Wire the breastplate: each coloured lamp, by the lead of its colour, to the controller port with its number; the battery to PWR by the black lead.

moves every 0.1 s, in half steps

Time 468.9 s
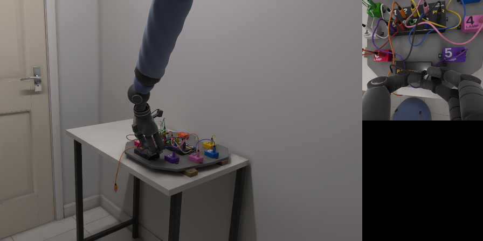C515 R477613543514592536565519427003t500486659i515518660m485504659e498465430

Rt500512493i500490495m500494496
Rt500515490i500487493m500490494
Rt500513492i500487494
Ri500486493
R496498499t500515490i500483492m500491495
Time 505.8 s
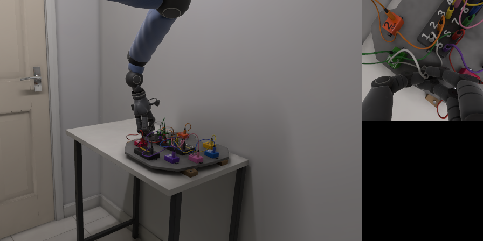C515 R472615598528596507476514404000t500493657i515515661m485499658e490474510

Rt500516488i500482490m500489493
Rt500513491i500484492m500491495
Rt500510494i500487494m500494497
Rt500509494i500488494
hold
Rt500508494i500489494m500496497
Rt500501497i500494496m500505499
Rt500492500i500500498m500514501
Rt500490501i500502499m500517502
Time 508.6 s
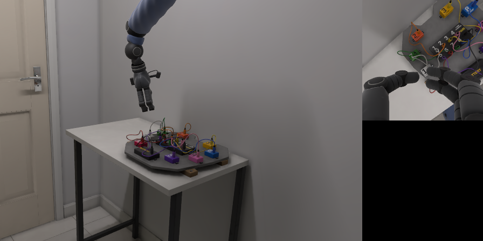C515 R474584599526595517506516401013t500481658i515517660m485518660e495457498

R611492531505452495500
R611504531504454493500
R607522530506458492500e508508461
R598546528506466492500
R582564522505476495500
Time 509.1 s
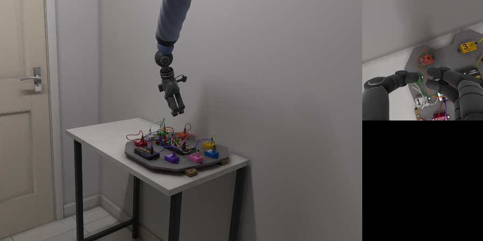C515 R501591608522593528541517411013t500481658i515517660m485518660e498458487

R560574515
R538564511
R518546506
R504526501
R500508500
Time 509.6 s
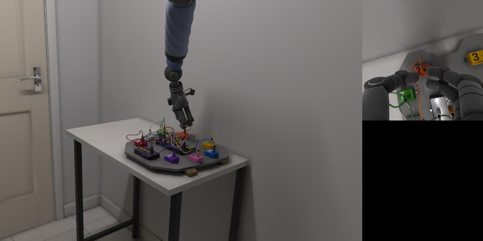C515 R509604610522593530544518412013t500481658i515517660m485518660e497465490

R498500499501500498500
hold
hold
hold
hold
R498504501
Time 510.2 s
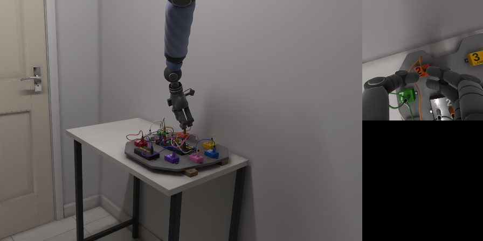C515 R509604610522593530544518412013t500481658i515517660m485518660e497466490

R499514502
R500522506
R502524506
R501526504
R498526501
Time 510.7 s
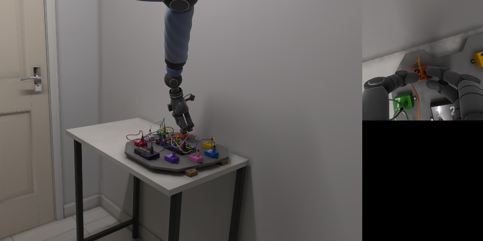C515 R510611612522593530544518412013t500481658i515517660m485518660e496469493

R498520501
R498512501
R496506499
hold
hold
Rt500504500m500496500
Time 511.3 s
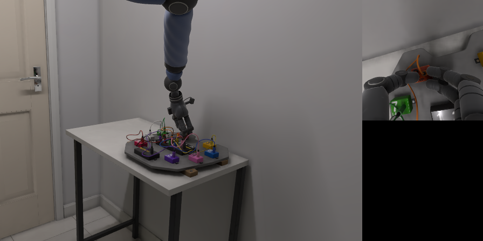C515 R510614612522593530544518412013t500481658i515517660m485518660e495471494

Rm500495500
Rt500504500
Rt500504500m500495500
Rm500495500
Rt500503500
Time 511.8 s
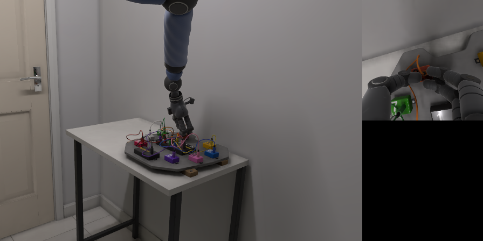C515 R510614612522593530544518412004t500487658i515517660m485511660e495471494

Rt500503500m500496500
Rt500503500
Rt500501499i500497499m500499499
Rt500506496i500492497m500495497
Rt500511492i500488494m500491494
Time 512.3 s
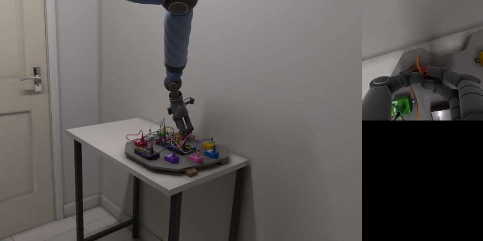C515 R510614612522593530544518412000t500490658i515517660m485506658e495471494

Rt500512491i500487493m500491494
Rt500512492i500485493m500492496
hold
hold
R498498499t500518487i500479488m500489493
R496502499t500521484i500477486m500487491
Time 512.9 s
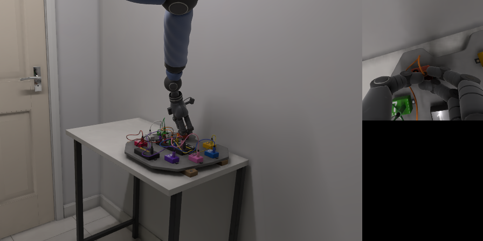C515 R510614612522593530544518412000t500491657i515518660m485501656e495471494

R496504499t500522484i500476486m500487491
R495506497i500475486
R495510497
R495512497m500487491
hold
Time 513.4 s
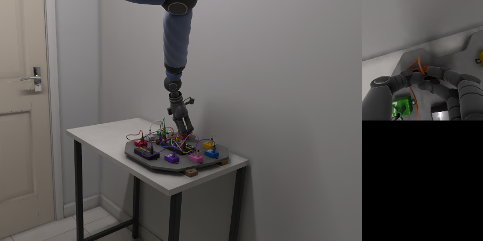C515 R510615612523592530544518412000t500492657i515517660m485500656e495472495

hold
R495512495493500506500
R492514494489500507500
R492514494487500507500e489504536
R490514492488500509500
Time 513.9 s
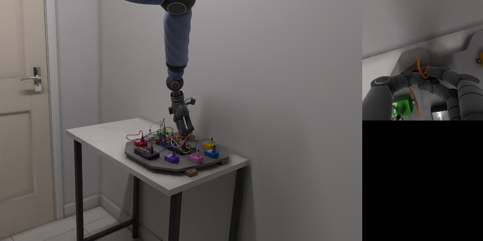C515 R510615612520595526543515411000t500492656i515516659m485500656e494471499

R489516490490500509500i500478488m500488492
R489518490491500506500
R489518488493500504500
hold
R489516488
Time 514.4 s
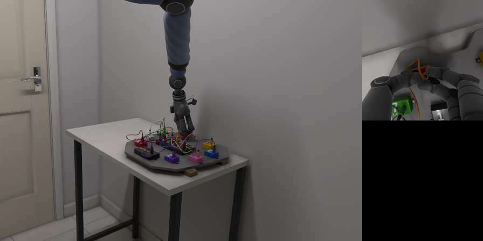C515 R510616612516597520543512410000t500492656i515515658m485500656e493471503

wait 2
R488520487
R488524485500500500500
R486526485
R485528483
hold
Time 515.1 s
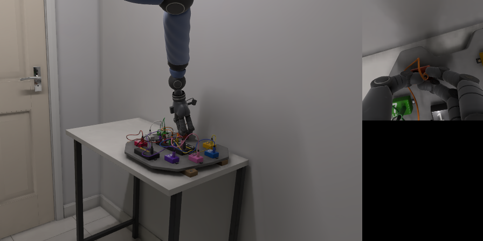C515 R510616612516596521543512411000t500492656i515515658m485499655e493471503

hold
R492516492
R495506497500500500500
R496498499
R496492499
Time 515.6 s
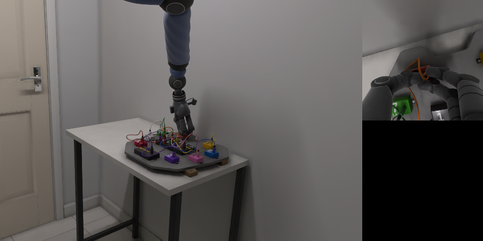C515 R510616612516597521543512411000t500493656i515515659m485500656e493471503

hold
R495492497
hold
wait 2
Rt500511493i500488495m500493496
Rt500500499i500499500m500499500
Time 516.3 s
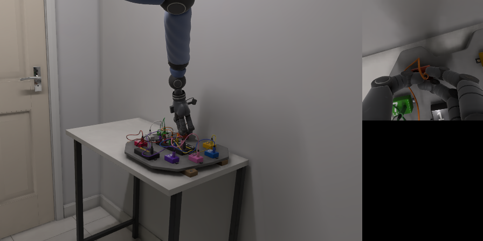C515 R510615612516597521543512411000t500492657i515515659m485500656e493471502

R496494499t500499500i500501500m500501500
Rt500498499i500502499m500502499
Rt500497499i500503499m500504499
Rt500493500i500506499m500511501
Rt500493501i500506500m500513503
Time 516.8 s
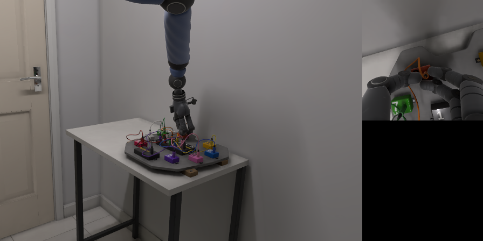C515 R510615612516597521543512411005t500486657i515521659m485507657e493471502

Ri500506500m500512503
Rt500497501i500500501m500507502
Ri500496500m500505502
Ri500493500m500504502
Rm500504502
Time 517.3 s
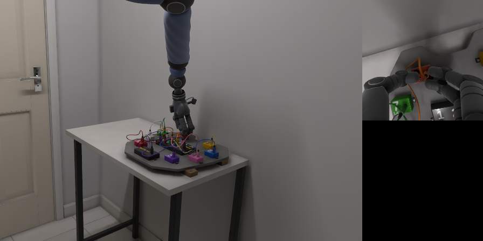C515 R509615612516597521543512411013t500482658i515520660m485516659e493470502

hold
Ri500497500m500504503
Rm500504503
R495488497i500497500
R492468494m500504503
R480442478i500497499m500501501
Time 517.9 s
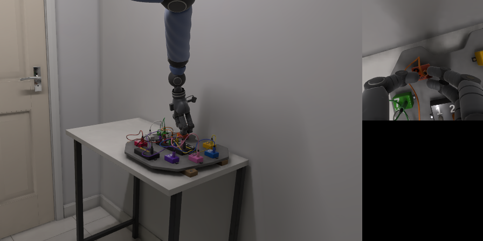C515 R509611611516597521543512411015t500481658i515518661m485520662e494469501

R463418454m500498499
R459418447502518506500
R467438459502548516500i500501499e511482462
R480460478503572526500i500501500m500499499e503496489
R487474489501582529500
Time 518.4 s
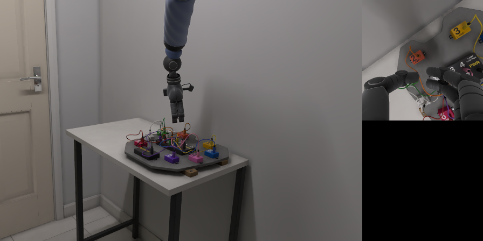C515 R501596602513597519515517403013t500481658i515517660m485518661e498462489

R492476494499586529500
R494476493497586528500
R496476493496586526500
R498476494494586524500
R498478494492588523500e494512518
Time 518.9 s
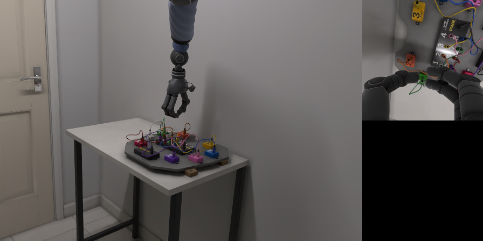C515 R501590600499599511432508427013t500481658i515517660m485518660e498465488

R501478496491588521500e495508520
R501478496489586520500
R500480494486586518500
R502482491484586517500
R501482489483588515500e494502526
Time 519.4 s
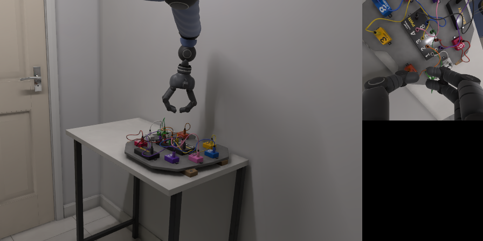C515 R501586599489599504401489497013t500481658i515517660m485518660e497468491

R500482485481586515500e495474530
R499484482479586514500e495472530
R499486480476586512500e495484528
R498492476474586511500e494488526
R498498476473586509500e493478527
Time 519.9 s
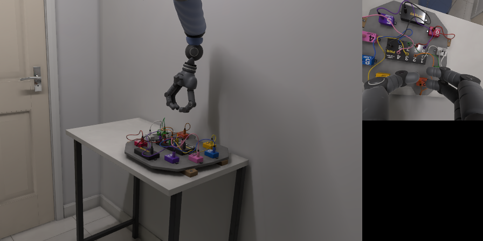C515 R501584594478597497430486570013t500481658i515517660m485518660e496462495

R495502474471584510500e494486531
R494506477471584508500e494490533
R495516474467584507500e488502534
R496518478466582505500e487504538
R492528479466578503500e487522538
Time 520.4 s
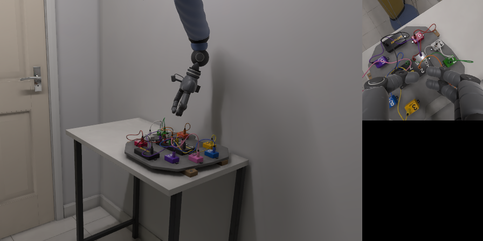C515 R501588588467594490497509600013t500481658i515517660m485518660e495458501

R492546477474558503500e488540526
R491570473486530502500e490552515
R493574475
R493554483
R496528491
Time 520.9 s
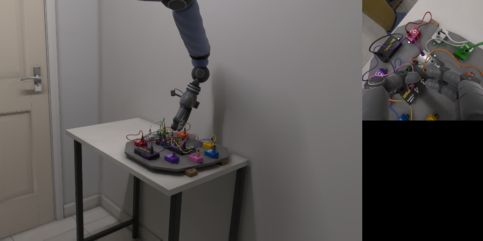C515 R499603583464592488516519597013t500481658i515517660m485518660e493468503

hold
hold
hold
hold
hold
R494506500
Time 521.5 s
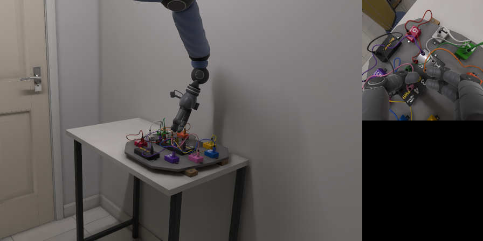C515 R500604582464593488516519597013t500481658i515517660m485518660e493469502

R491514498
R491522498
R493524498
R493526498
R493524498
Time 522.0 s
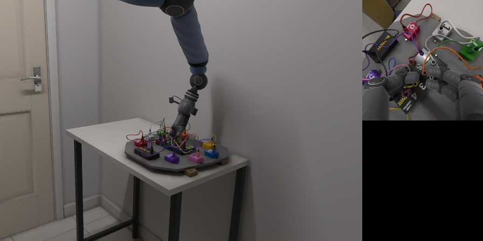C515 R498611582464593488516519597013t500481658i515517660m485518660e492472504

R495520497
R497514497
R498506499
hold
hold
Rt500503500i500496500m500497501
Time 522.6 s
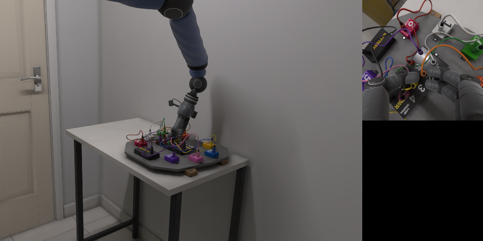C515 R498613583464593488516518597012t500482658i515517660m485516659e492474505

Rt500504500i500495500
Rt500504500i500495500m500497501
Rt500504500i500501500m500497501
Rt500499500m500497501
Rm500497501
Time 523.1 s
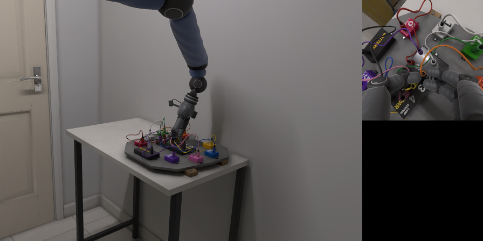C515 R498614582464593488516518597005t500486658i515515660m485511659e492474505

Rm500496501
hold
Rm500496501
Rm500496501
Rm500496501
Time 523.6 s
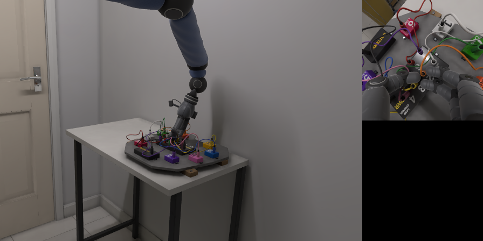C515 R498614582464593488516518597004t500484658i515516660m485506659e492474505

Rt500503499i500497499m500499500
Rt500509496i500492497m500496497
Rt500514492i500488494m500492494
Rt500513493i500488494
Rt500512493i500486493m500493496
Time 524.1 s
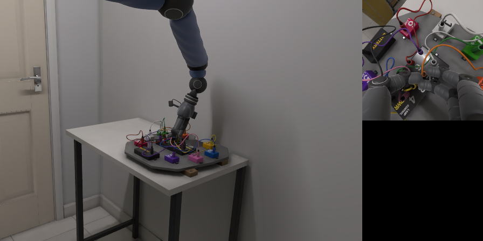C515 R498614582464593488516519597000t500489657i515515660m485500657e492475505

Rt500509495i500488495m500496498
R498498499t500507496i500490495m500497499
R498500499t500509495i500488494m500496498
R498504501t500512493i500485493m500493496
R498506501t500515491i500483491m500491494
R498508501t500517489i500481490m500490493
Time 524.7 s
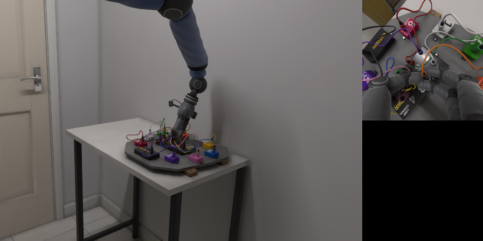C515 R498614582464593489516518597000t500489657i515515660m485499657e492475505

R498510501t500519487i500479489m500489492
R498512501t500521485i500477487m500487491
Rt500523484
R498512499499500498500m500487491
hold
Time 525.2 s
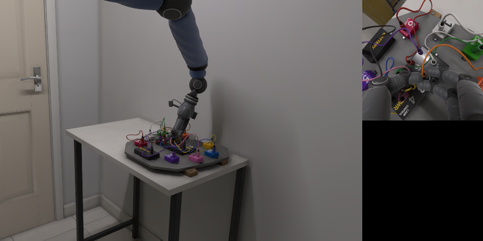C515 R498614583464593489516518597000t500489657i515515660m485498656e491475505

hold
R499514498502500493500
R499516498503500489500
R499518498505500486500
R502518499503502489500
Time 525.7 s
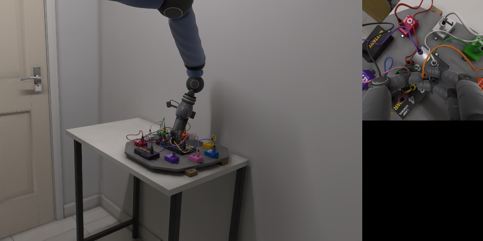C515 R498615582470595491516515598000t500489657i515514660m485498656e493474502

R502518499504502491500e502502493
R504520501502502491500
R504522501
hold
hold
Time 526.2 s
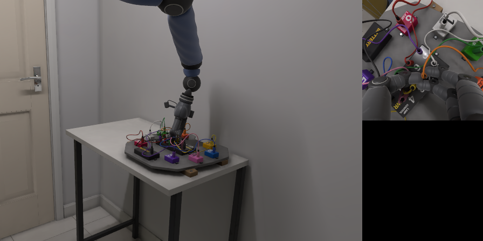C515 R498615583474596492516513598000t500489657i515513659m485498657e493473501

R504524501
R504528501500500500500
R504532501
R504534501
hold
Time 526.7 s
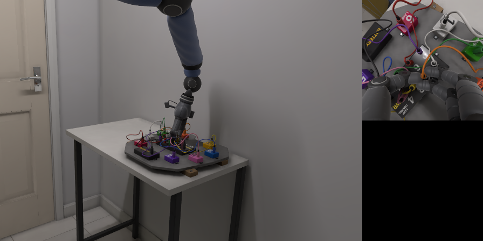C515 R498615583473596491515514598000t500488657i515513659m485497656e493474502

hold
R500520500499500498500
R498508501500500500500
R496498501
R496492501
